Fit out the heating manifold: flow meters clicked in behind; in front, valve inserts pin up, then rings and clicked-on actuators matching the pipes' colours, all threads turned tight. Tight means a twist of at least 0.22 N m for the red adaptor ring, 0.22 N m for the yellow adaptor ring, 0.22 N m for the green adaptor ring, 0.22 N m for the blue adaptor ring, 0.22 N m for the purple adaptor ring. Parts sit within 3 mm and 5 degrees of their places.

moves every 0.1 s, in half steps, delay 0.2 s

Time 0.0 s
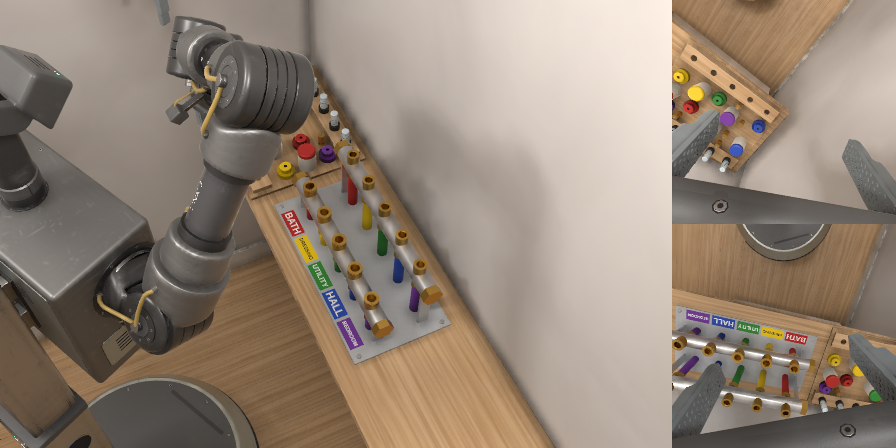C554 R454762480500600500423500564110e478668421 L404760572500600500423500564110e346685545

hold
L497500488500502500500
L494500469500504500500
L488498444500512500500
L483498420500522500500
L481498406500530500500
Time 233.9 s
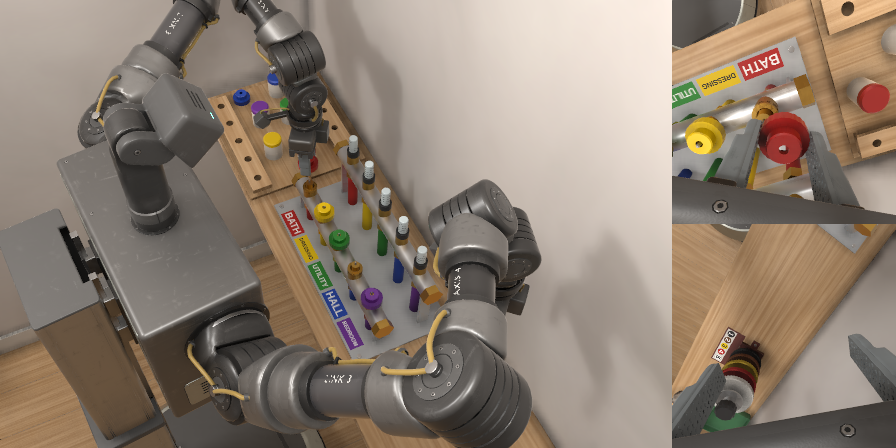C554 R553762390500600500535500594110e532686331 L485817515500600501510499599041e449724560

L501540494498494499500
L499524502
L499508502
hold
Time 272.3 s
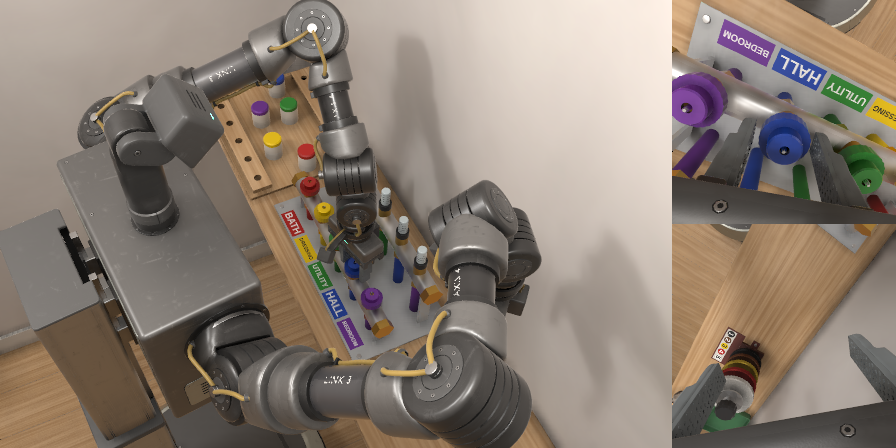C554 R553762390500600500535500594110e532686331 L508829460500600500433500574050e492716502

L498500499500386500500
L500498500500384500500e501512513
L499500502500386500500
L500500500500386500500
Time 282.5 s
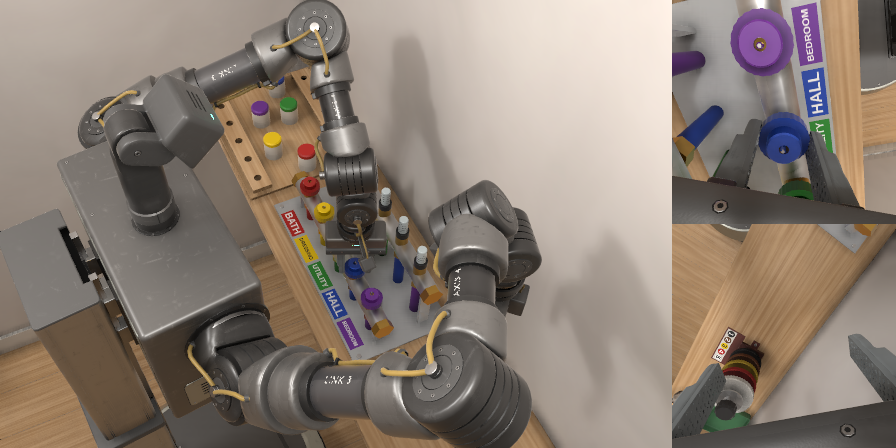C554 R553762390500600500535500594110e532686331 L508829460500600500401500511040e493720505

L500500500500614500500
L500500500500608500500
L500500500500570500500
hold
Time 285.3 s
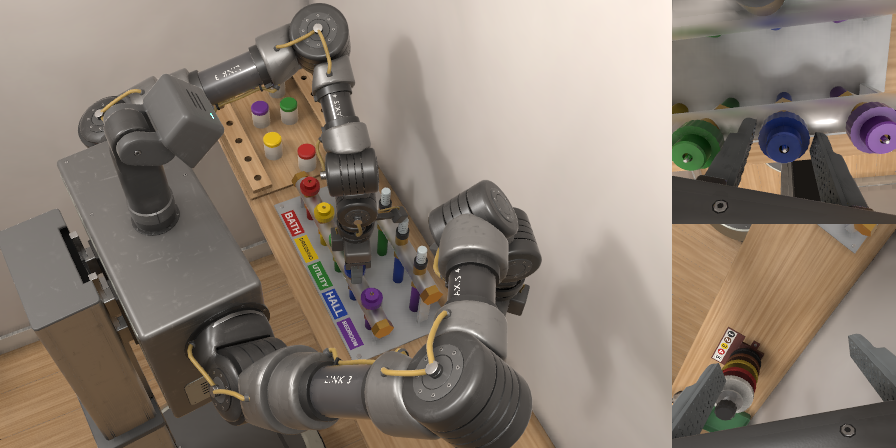C554 R553762390500600500535500594110e532686331 L508829460500600500518500402049e493727510

L499500502500386500500
L500500500500386500500e500514509
L500500500500388500500
L500500500500388500500
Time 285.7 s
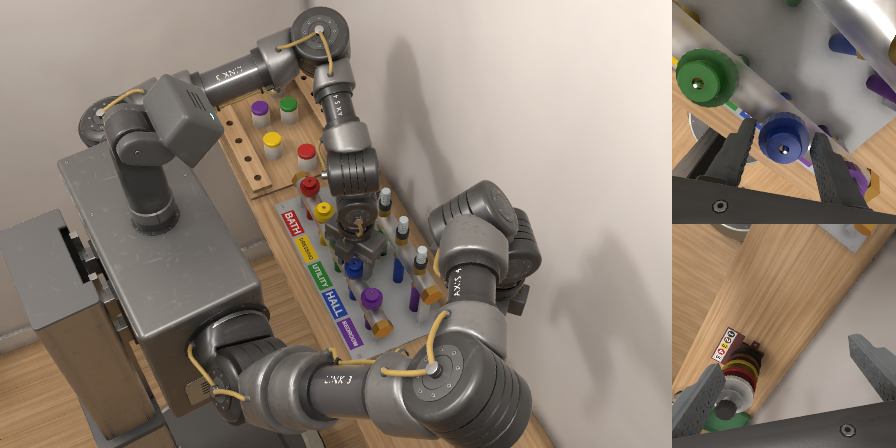C554 R553762390500600500535500594110e532686331 L508829460500600500585500447049e494731512

L500500500500386500500
L500500500500386500500e501510503
L498500499500412500481e500494500
L500500500500454500500
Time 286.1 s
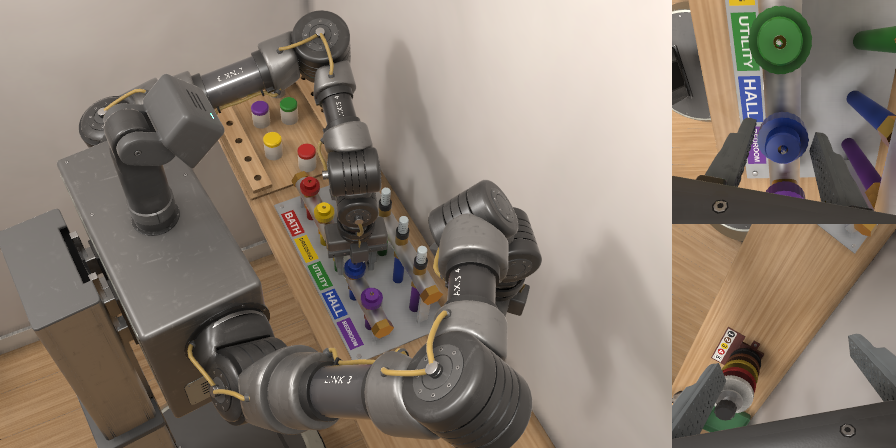C554 R553762390500600500535500594110e532686331 L508829460500600500599500516049e494735514

hold
hold
hold
hold
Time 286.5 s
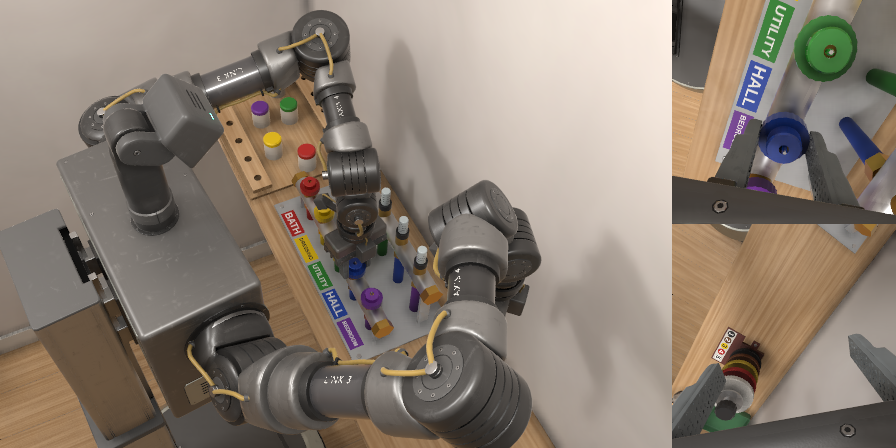C554 R553762390500600500535500594110e532686331 L508829460500600500584500554040e494734514

L500500500500524500500
L500500500500568500500
L500500500500602500500e500482491
L500500500500614500500
L500500500500614500500
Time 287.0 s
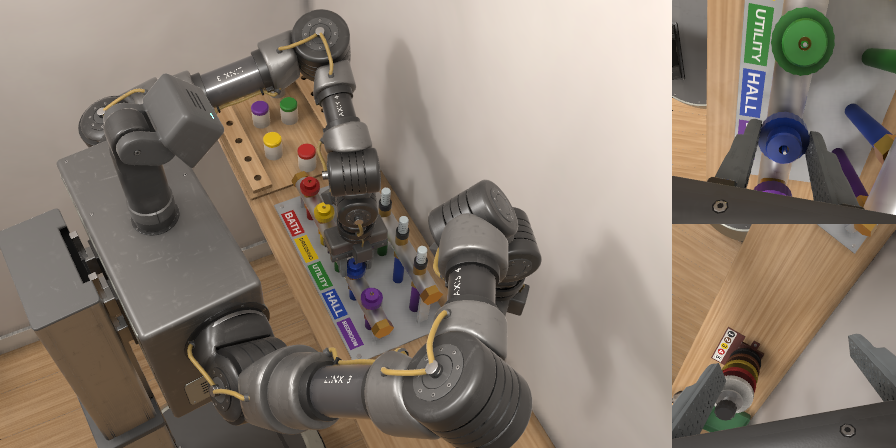C554 R553762390500600500535500594110e532686331 L508829460500600500594500534040e494734513

L500500500500614500500
L500500500500614500500e499478488
L500500500500614500500
L500500500500614500500
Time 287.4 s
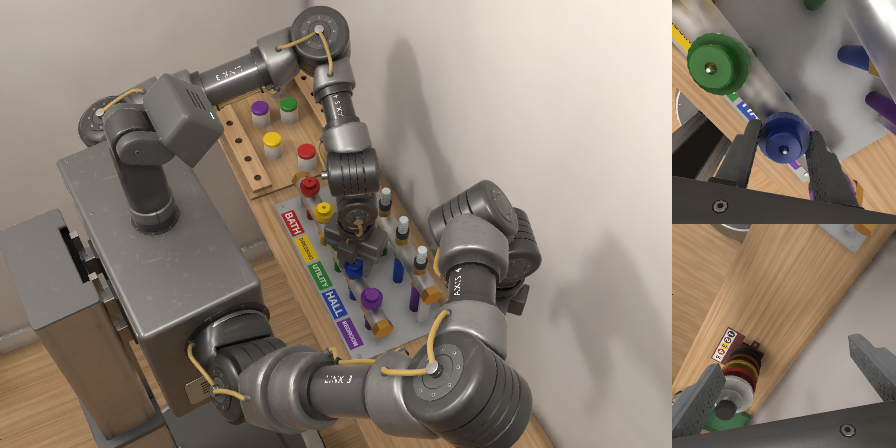C554 R553762390500600500535500594110e532686331 L508829460500600500584500445040e494730512

L500500500500614500500
L500500500500614500500
L500500500500614500500e499480488
L500500500500614500500
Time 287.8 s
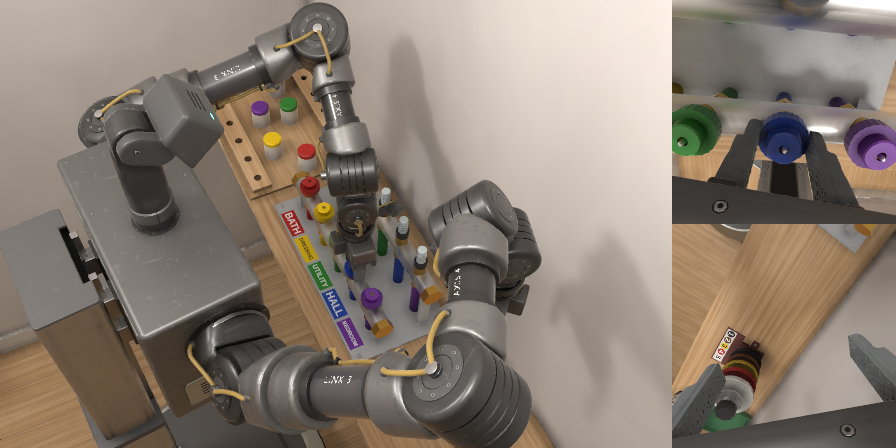C554 R553762390500600500535500594110e532686331 L508829460500600500527500404040e493726510

L500500500500614500500
L499500502500614500500e498482490
L499500502500612500500
L500500500500612500500
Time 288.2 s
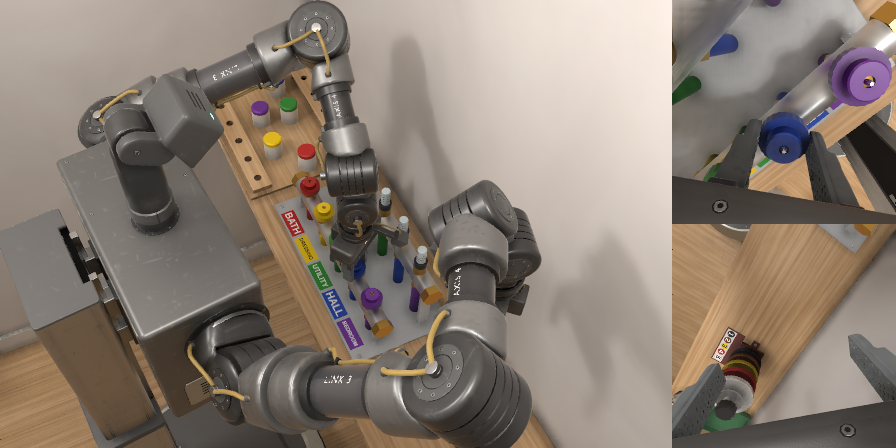C554 R553762390500600500535500594110e532686331 L508829460500600500438500421040e493723507

L500500500500616500500e498480486
L500500500500614500500
L500500500500614500500
L500500500500608500500
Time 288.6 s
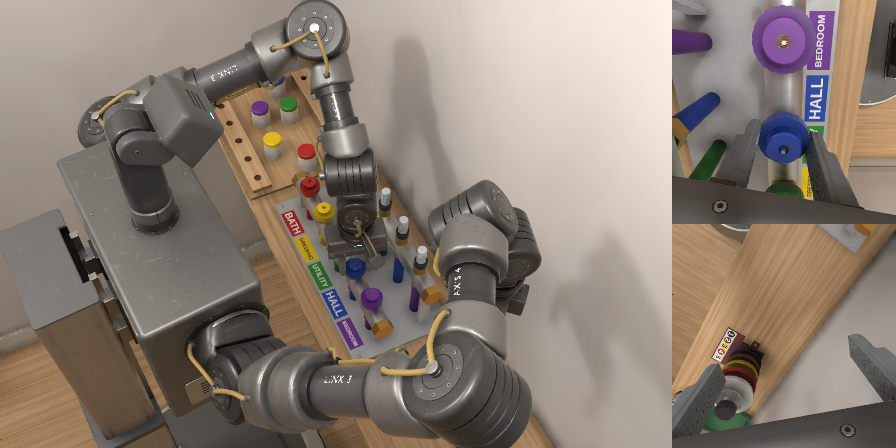C554 R553762390500600500535500594110e532686331 L508829460500600500400500492040e493719505

L500500500500592500500
L500500500500574500500e500502504
L500500500500560500500
L500500500500540500500
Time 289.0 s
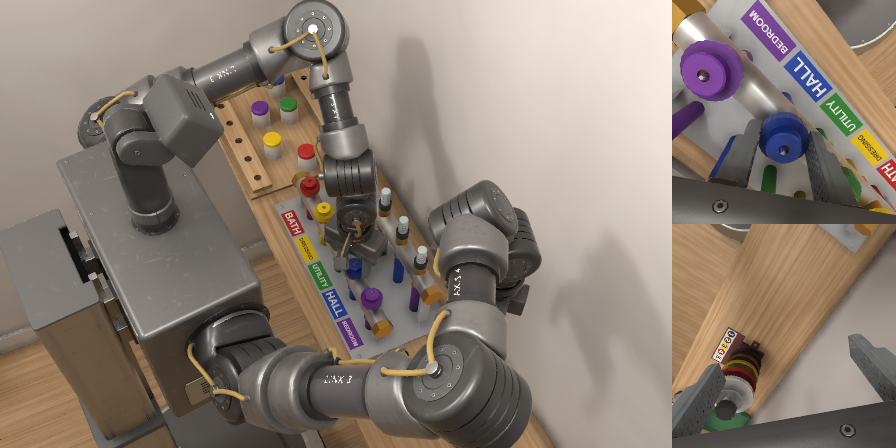C554 R553762390500600500535500594110e532686331 L508829460500600501419500559040e492716502

L500500500500522500500
hold
hold
L500500500500504500513
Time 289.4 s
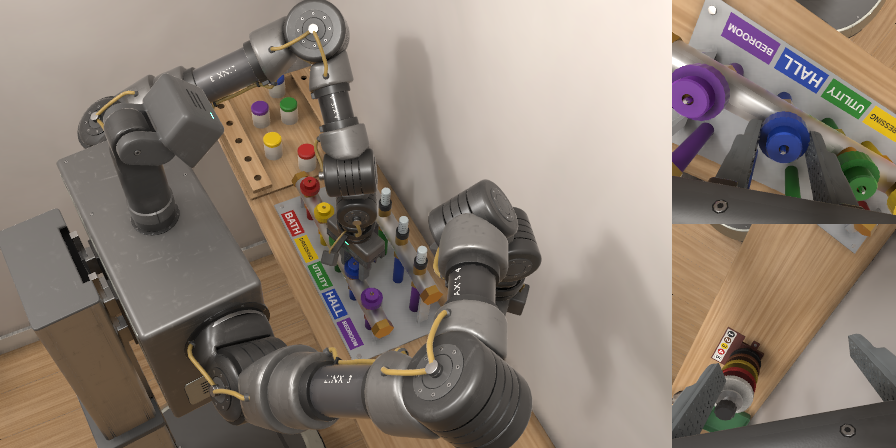C554 R553762390500600500535500594110e532686331 L508829460500600500434500575040e493717503

hold
hold
hold
hold
hold
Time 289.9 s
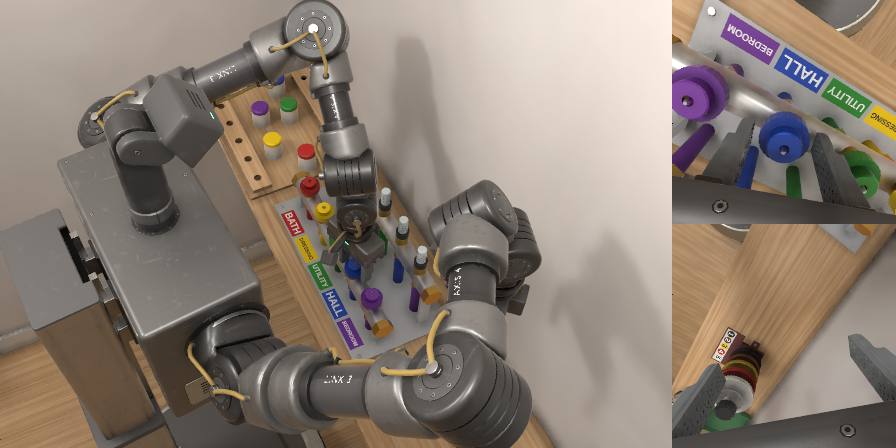C554 R553762390500600500535500594110e532686331 L508829460500600500435500576053e493717503

L499484502
L499466502
L498446504
L492434512498498499500
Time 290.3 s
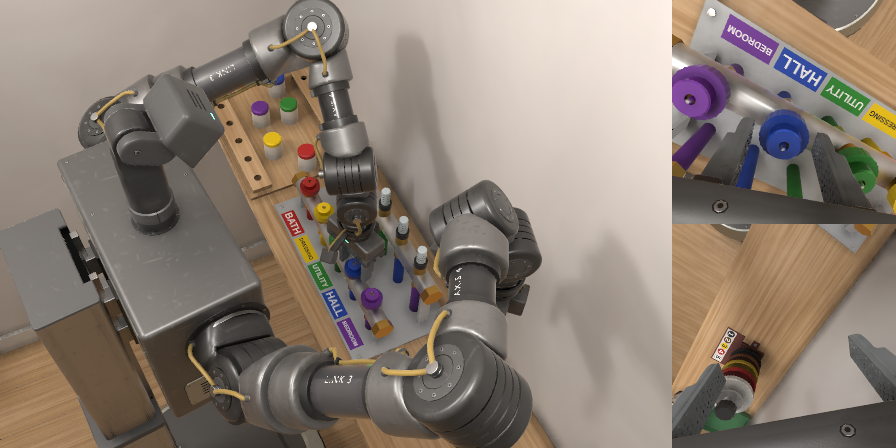C554 R553762390500600500535500594110e532686331 L508828460500600500435500576053e492716503

L484436537498492499500
L473452567500482500500
L460480594500468500500
L452504612500456500500
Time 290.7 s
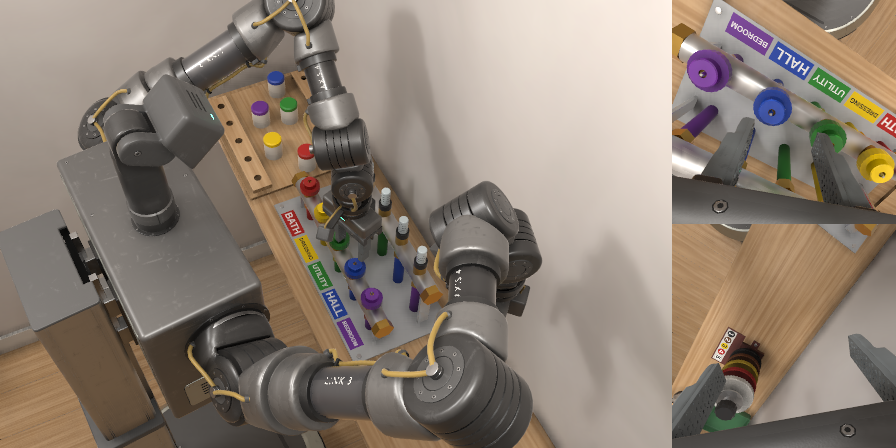C554 R553762390500600500535500594110e532686331 L506816464501600500433501574053e486706508

L448518621499450502500e441510603
L448524621499448502500e434518604
L446524621500446500500e425540615
L447522619502446501500e414558619
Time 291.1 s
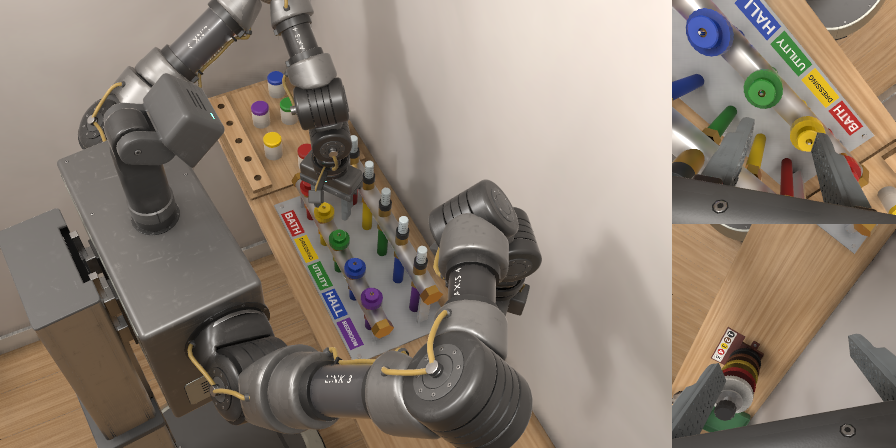C554 R553762390500600500535500594110e532686331 L496815489500600499412501548053e474705528

L448524621502446501500e403560610
L451524620500448500500e393564599
L449524620500448500500e385566587
L449524620502446501500e379566575
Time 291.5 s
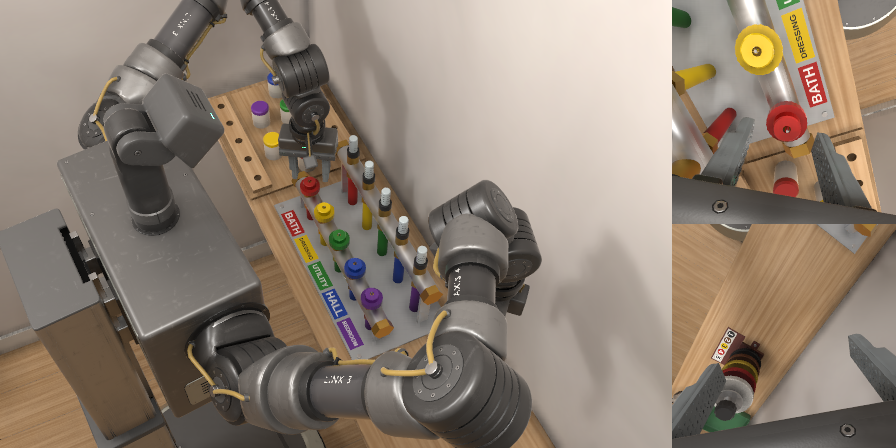C554 R553762390500600500535500594110e532686331 L485820514501600499401501511053e456715552

L449522620502446501500e384552554
L449522620502446501500e389536538
L448522621502446501500e396530526
L450522622500448500500e404532519
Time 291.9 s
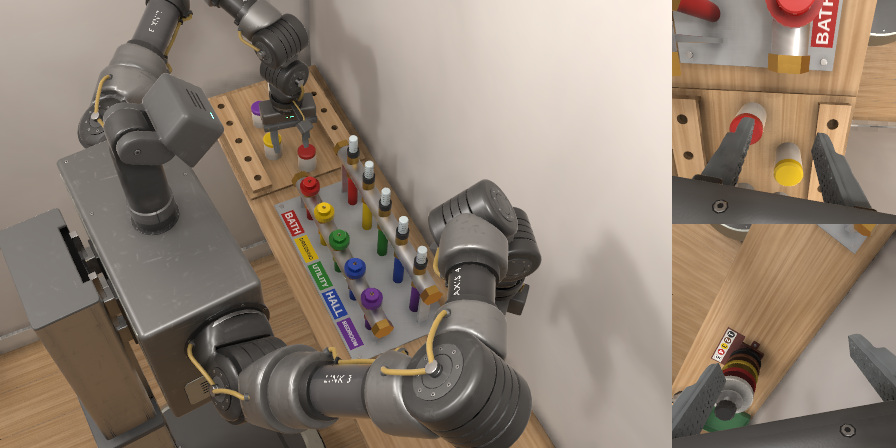C554 R553762390500600500535500594110e532686331 L474825539500600499404500472053e430728568

L450522622500448500500e414526512
L450524618502452501500
L456524609502464501500
L463522593502478501500e459534504
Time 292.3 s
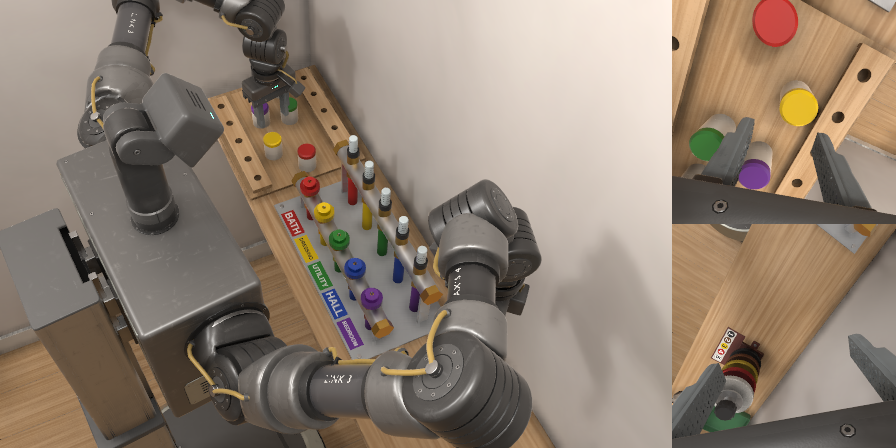C554 R553762390500600500535500594110e532686331 L462830565500600499422499438053e409735572

L475524566503490499500e475528502
L486524537503496499500
L497514516
hold
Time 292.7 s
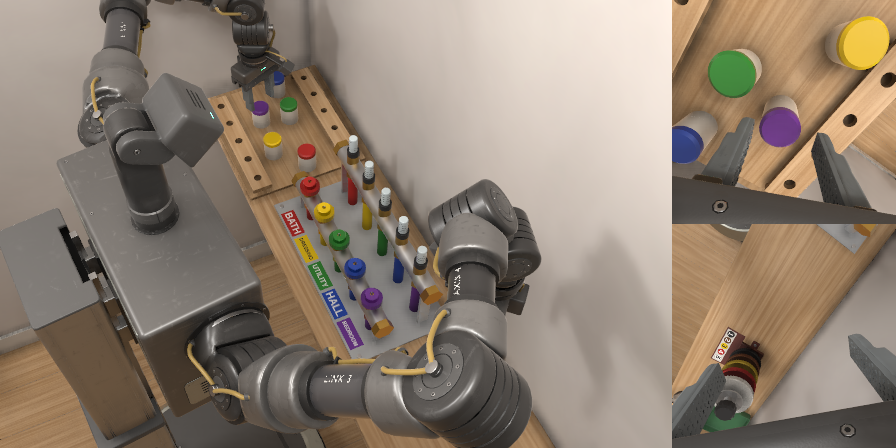C554 R553762391500600500535500594110e532686331 L455835581500600499432499427053e400741573

hold
hold
L500500500
hold
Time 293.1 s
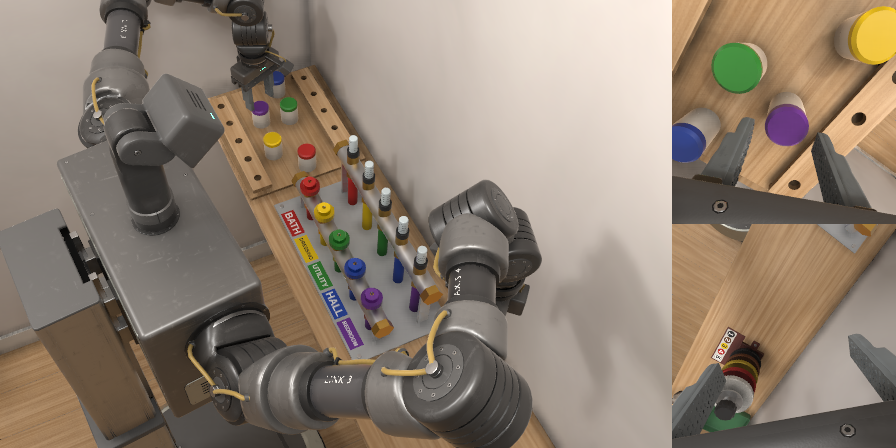C554 R553762390500600500535500594110e532686331 L455837583500600500432500427053e400742573

L499510497
L497528497
L497542497e508526501
L498546499e505530502
L500536500
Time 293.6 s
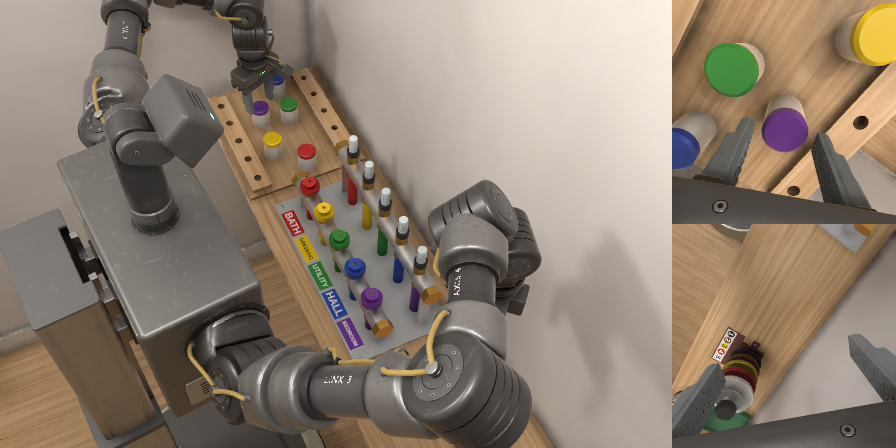C554 R553762390500600500535500594110e532686331 L454840582500600500432500427053e400743573

hold
hold
L501498498
L498500499500500500478
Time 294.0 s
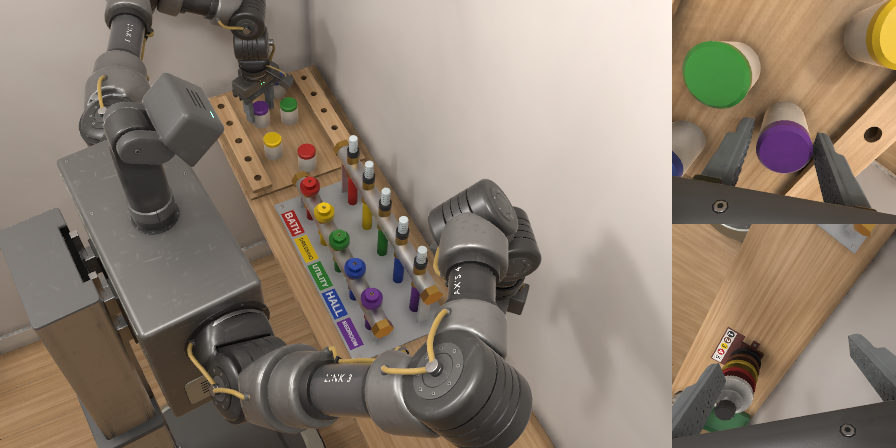C554 R553762391500600500535500594110e532686331 L454847582500600500432500427053e402747574

hold
hold
hold
hold
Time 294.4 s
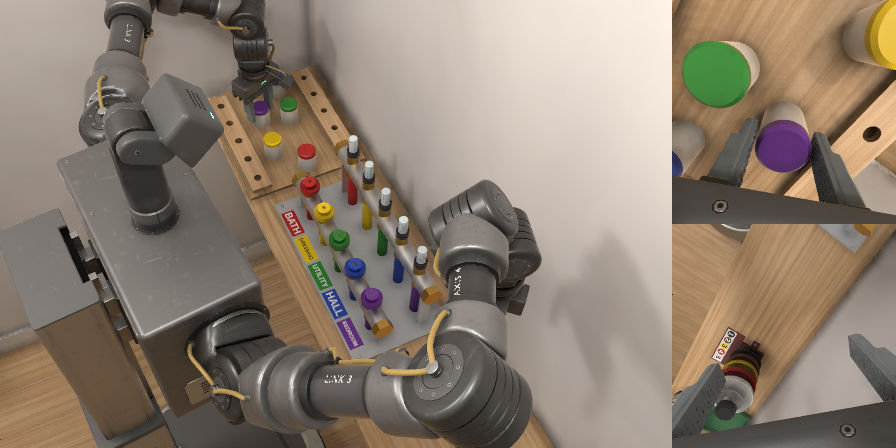C554 R553762390500600500535500594110e532686331 L454847582500600500432500427042e401747574

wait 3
L500484500
L501466498
L502444496
L504426491
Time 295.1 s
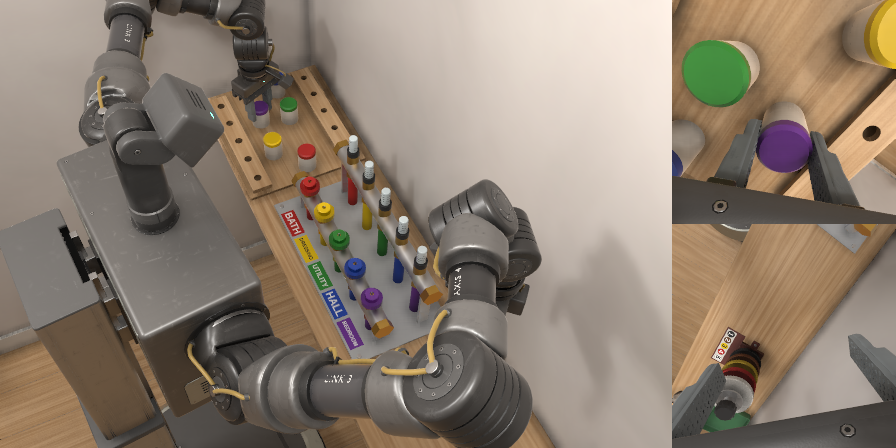C554 R553762390500600500535500594110e532686331 L454846582500600500432500427041e401747574

L512408473
L522400451e506458496
L534408423e529442493
L542430401e547440492
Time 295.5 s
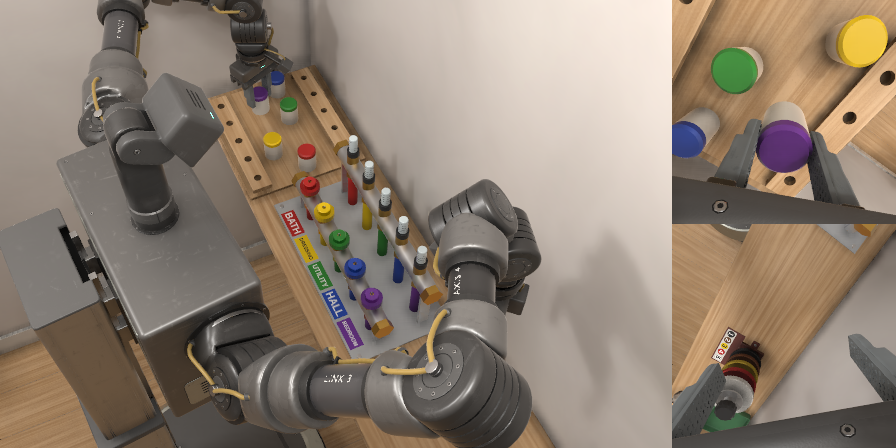C554 R553762391500600500535500594110e532686331 L455831580501600500432500427041e398742573

L549452386e564438489
L551472380497502501500e578448487
L552484379e591460483
L553488377e601468479
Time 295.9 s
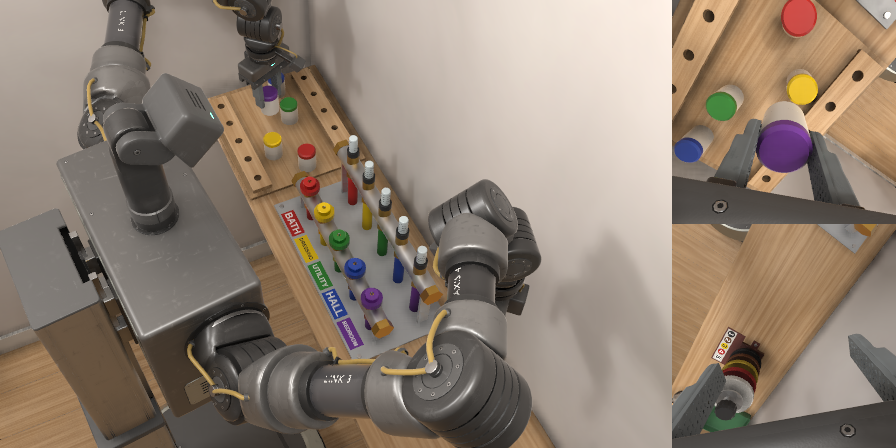C554 R553762390500600500535500594110e532686331 L464815561500600501432501427041e406730572

L553490377e609470472
L553492375e619472459
L553492375e621474449
L553490375498502499500e619474439
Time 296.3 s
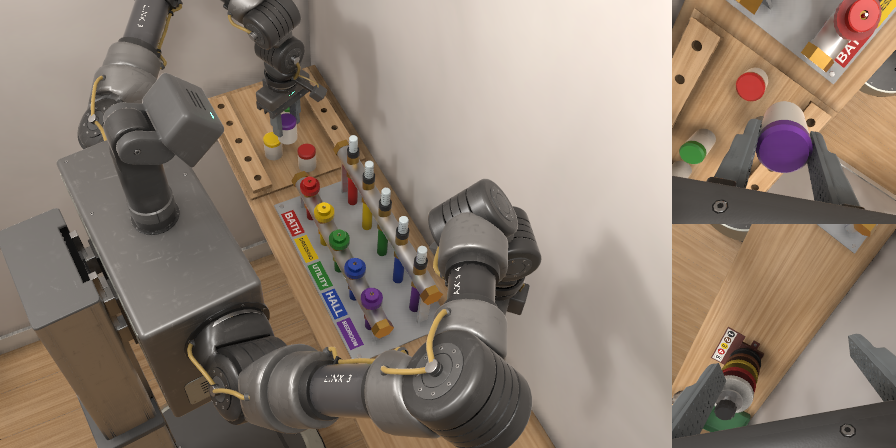C554 R553762391500600500535500594110e532686331 L475812536500600500431500427041e427722567

L553490375
L551490376
L551490376
L552490379e598484403
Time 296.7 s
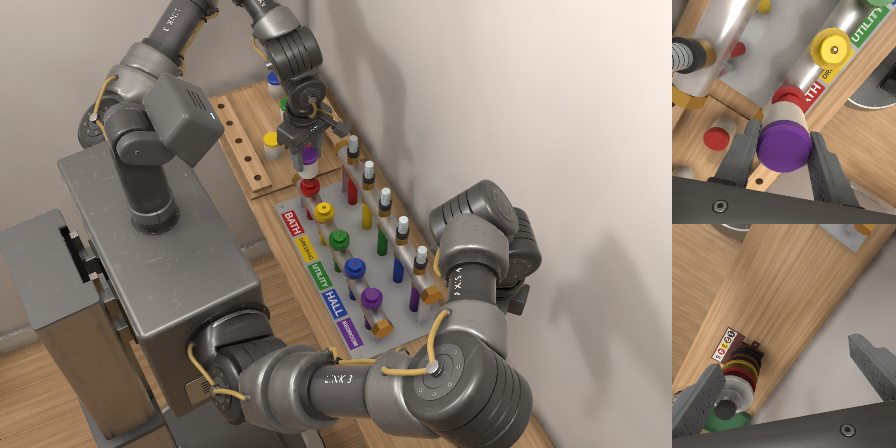C554 R553762390500600500535500594110e532686331 L486810511500600500431500428041e452716555

L553490377e589484397
L553488377500502500500e580488393
L552490379e570492391
L551490380
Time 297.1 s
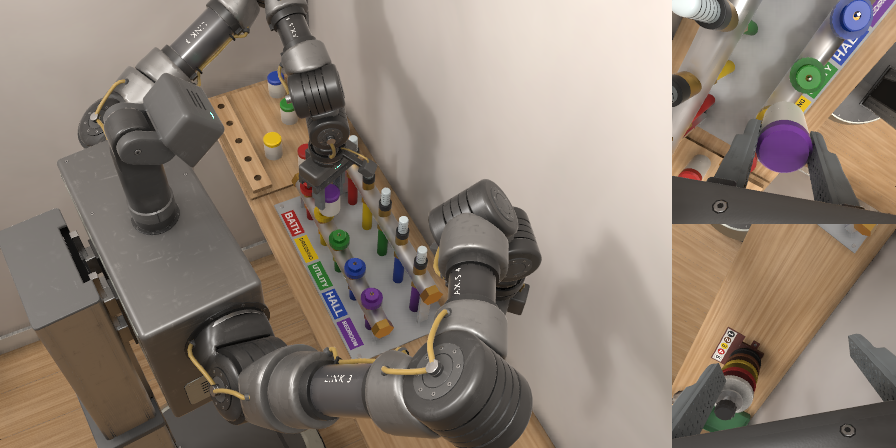C554 R553762390500600500535500594110e532686331 L496809488500600500431500428041e474713535

L550490382
L549494384
L542510401
L531528424
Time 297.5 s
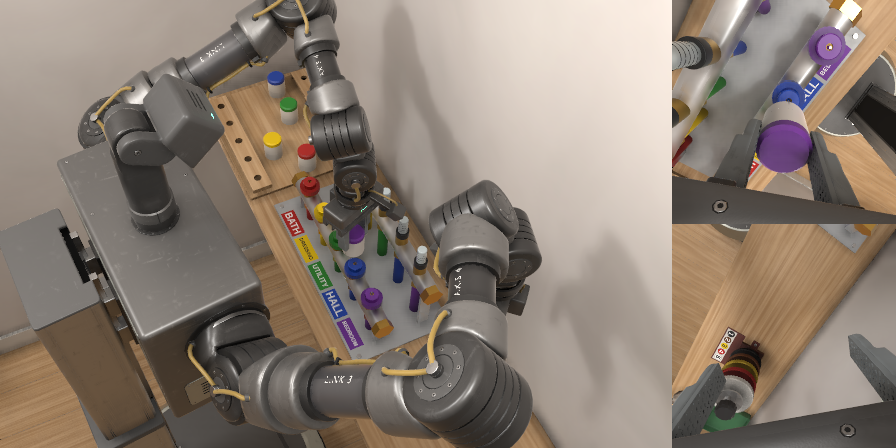C554 R553762390500600500535500594110e532686331 L508806459500600501430500428041e487712512

L518538460
L508536488e515536491
L502522501
hold
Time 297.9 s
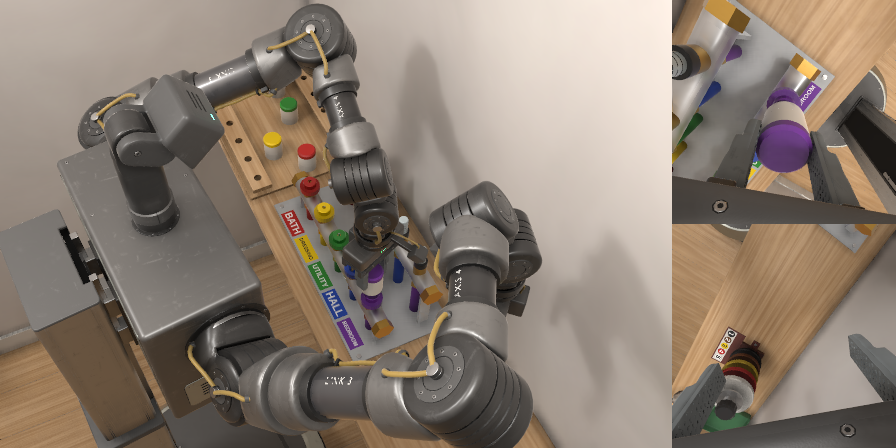C554 R553762390500600500535500594110e532686331 L515811443500600501430500428041e494717495

hold
hold
L497502501
L497506503
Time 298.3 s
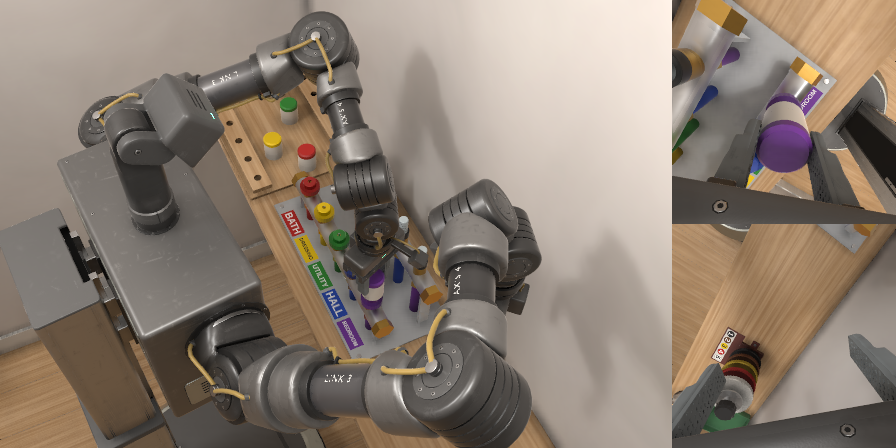C554 R553762391500600500535500594110e532686331 L515814443500600500430500428041e495720496

L498512504
L499516502
L498518499
L501518498
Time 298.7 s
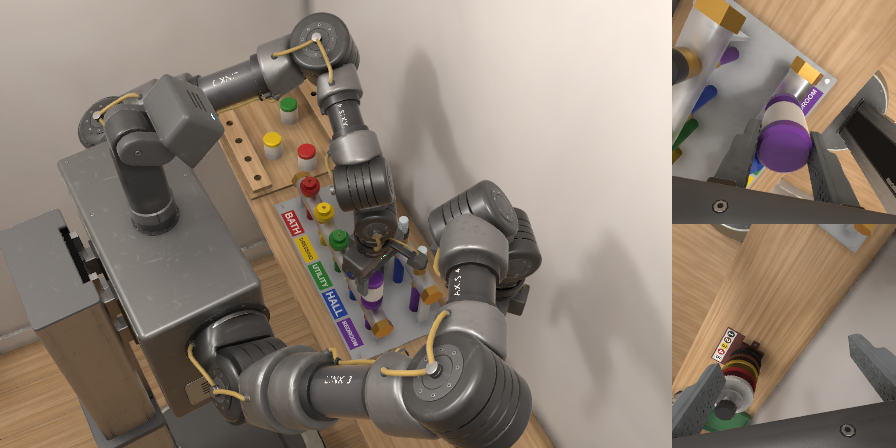C554 R553762390500600500535500594110e532686331 L515815443500600500430500428041e496721496

L500516500
L500516500
L498514499
L498518499
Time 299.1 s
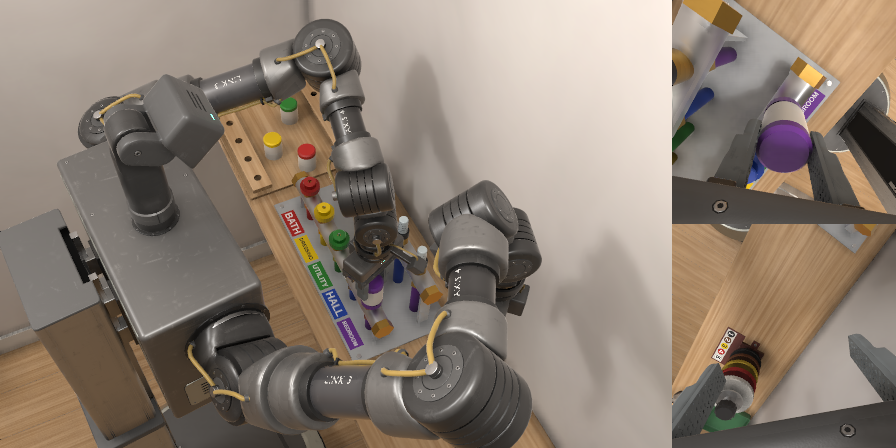C554 R553762390500600500535500594110e532686331 L515819443500600500430500428041e497724495

L500524500499502502500
L500528500
hold
hold
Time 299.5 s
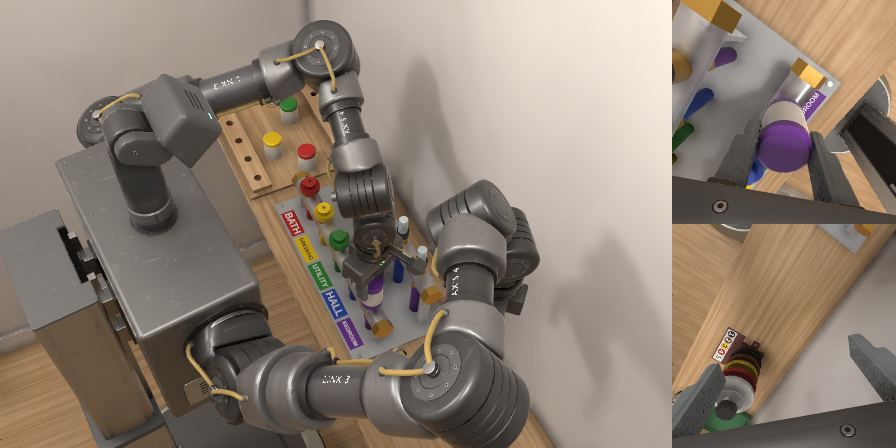C554 R553762390500600500535500594110e532686331 L515820443501600500430501428041e497724495

L498516499
L498508499
L498502499
L498496499
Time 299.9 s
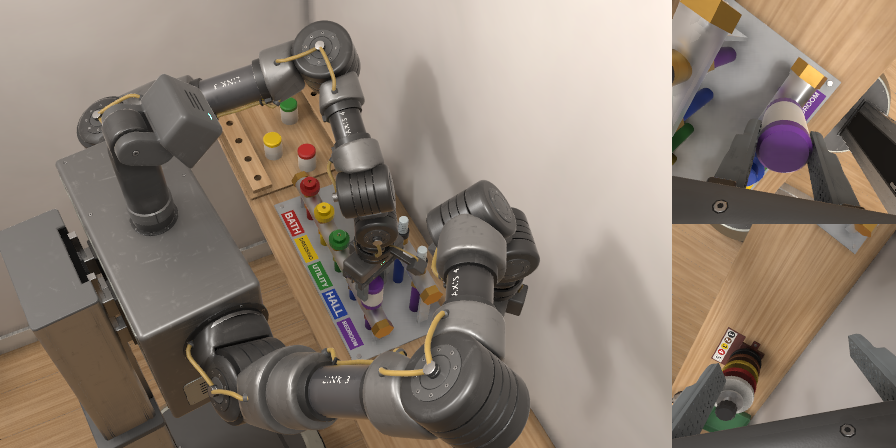C554 R553762390500600500535500594110e532686331 L515820443500600500430500429041e497724495

hold
hold
L498496499498500499512
hold
hold
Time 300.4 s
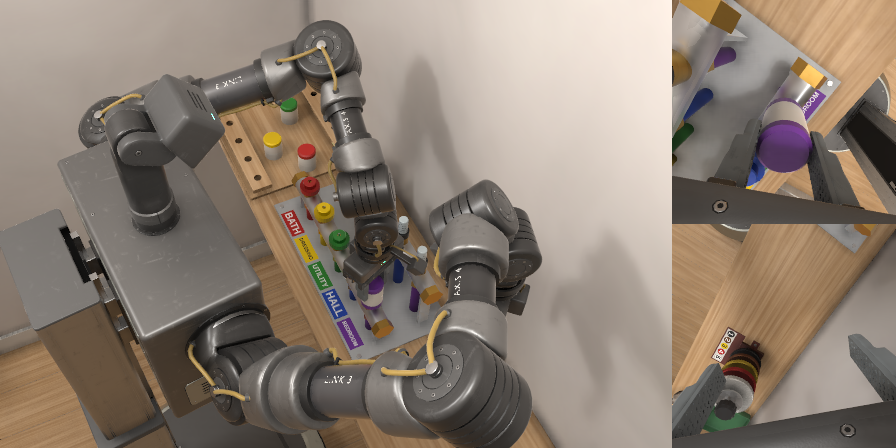C554 R553762390500600500535500594110e532686331 L515820443500600500430500429041e497724496

hold
hold
hold
hold
L500484500
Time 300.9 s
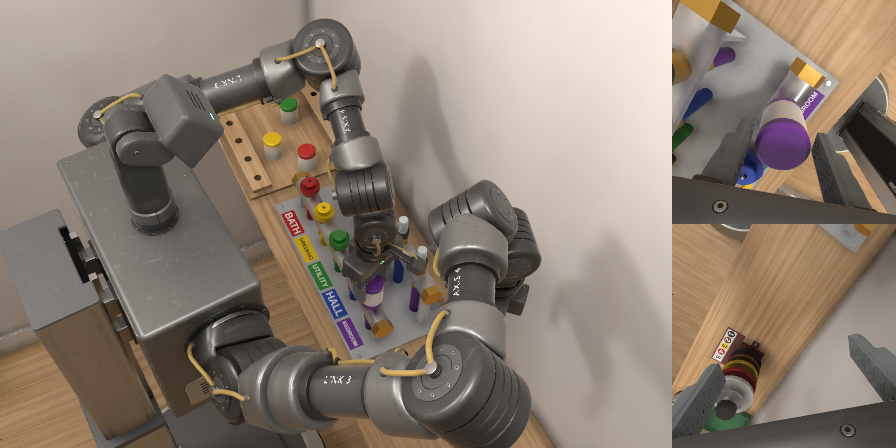C554 R553762390500600500535500594110e532686331 L515819443500600500430500429053e496724496

L499468502
L498458505
L492460512
L479472537
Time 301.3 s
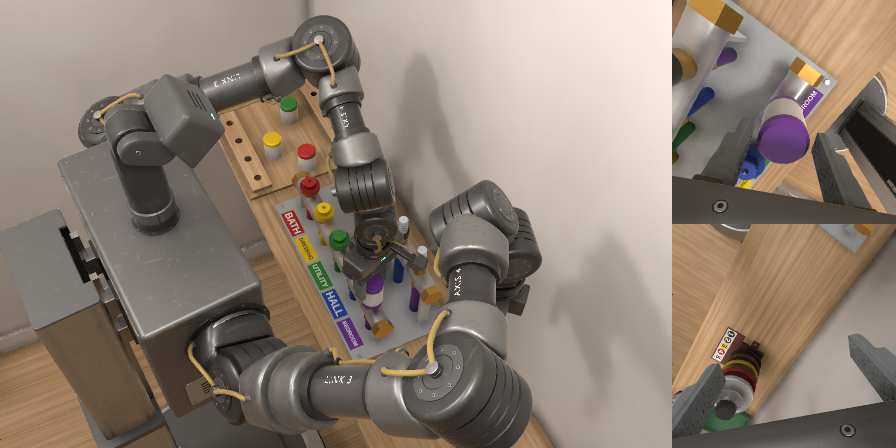C554 R553762390500600500535500594110e532686331 L515816443500600499430500429053e496722497

L466490566
L452506593502498501500
L442516610e463502602
L439518617500496500500e451502610
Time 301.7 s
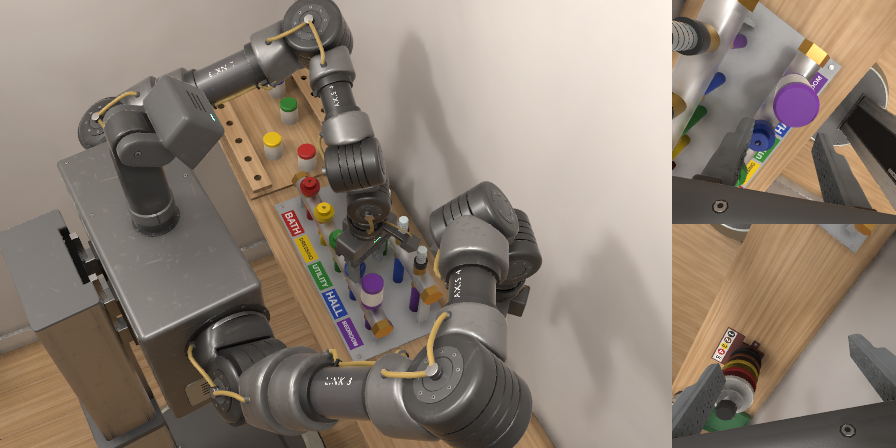C554 R553762390500600500535500594110e532686331 L512810448500600500430500429053e492717505

L441518618500496500500e442506610
L445518618500496500500e435512607
L448518617502496501500e429518606
L450518618502496501500e418518601
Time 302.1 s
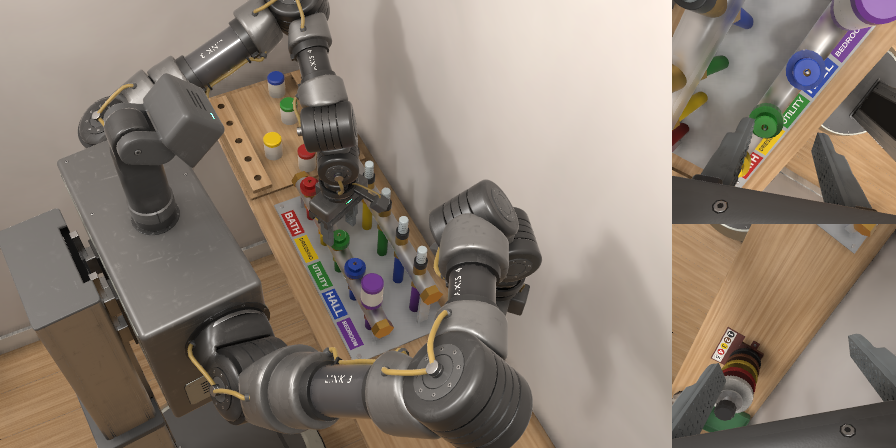C554 R553762390500600500535500594110e532686331 L499814474501600500432500427053e482718527

L450520622501496503500e406518598
L453518621499496502500e397518590
L456518623500496500500
L458518624502494501500
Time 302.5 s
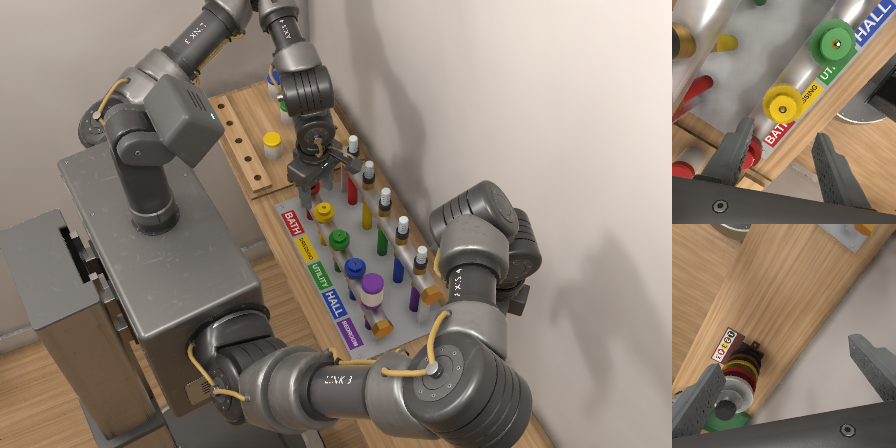C554 R553762390500600500535500594110e532686331 L488818499500600500434500425053e464722549

L461518623502494501500
L464518624
L466520625500496500500e395524539
L467518628502496501500e404520529
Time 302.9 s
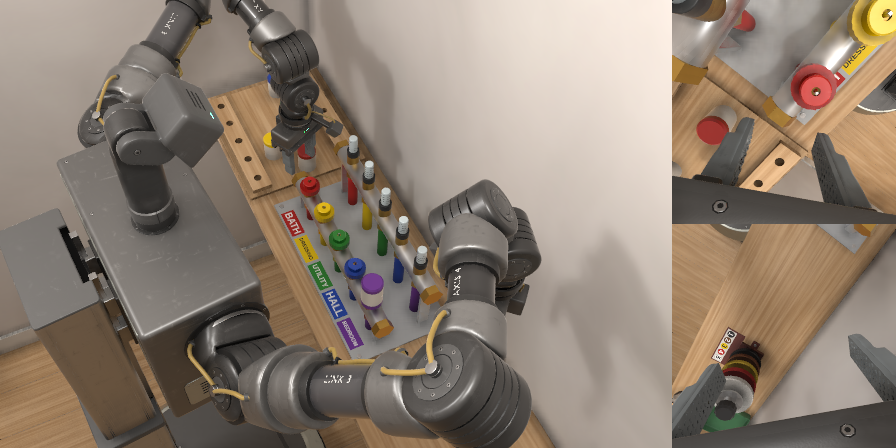C554 R553762390500600500535500594110e532686331 L479821525500600500437500423053e441728565

L470518627503496499500e417520520
L473518626503496499500e431518513
L477516625502496501500
L478516628502496501500
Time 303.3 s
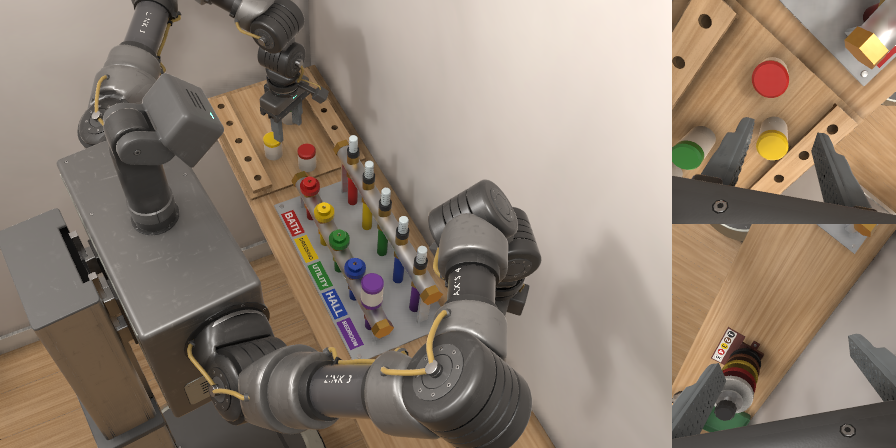C554 R553762390500600500535500594110e532686331 L472826552500600500439500421053e420733571

L481516627502496501500
L484518631503496499500
L487516628501496498500
L489516618
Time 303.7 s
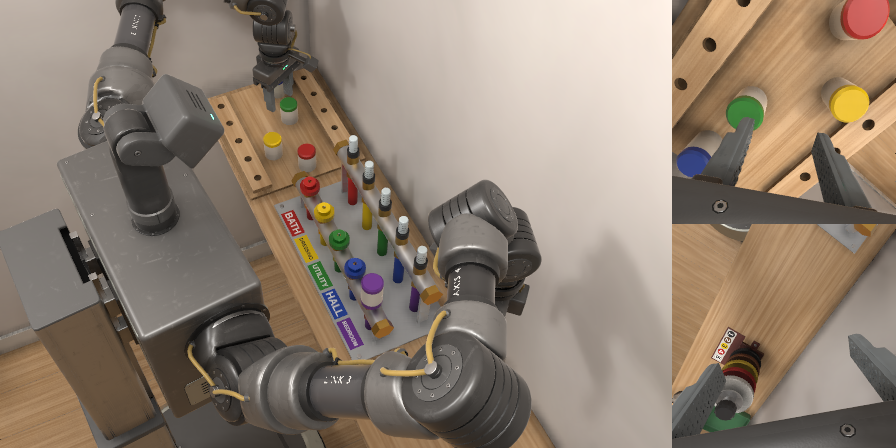C554 R553762390500600500535500594110e532686331 L467829578499600499441499419053e411737573

L495516601
L499520567
L503522538
L502514516
